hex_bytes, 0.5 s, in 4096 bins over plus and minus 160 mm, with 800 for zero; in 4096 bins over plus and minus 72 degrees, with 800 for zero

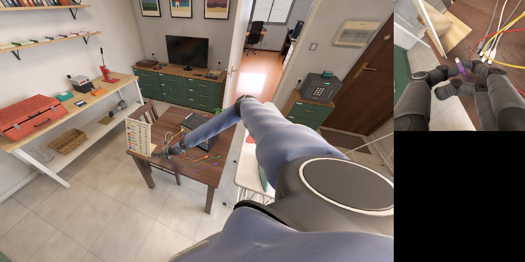R -301 921 687, -60 70 38, 78 42 46, 0, tips 0 -11 167, 15 13 176, -15 -25 119. Base. Camera 1731, 0 69 72, 100 0 0

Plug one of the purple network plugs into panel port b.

B2482B58471B8EEA53FFF800800800800800800800800800800800800
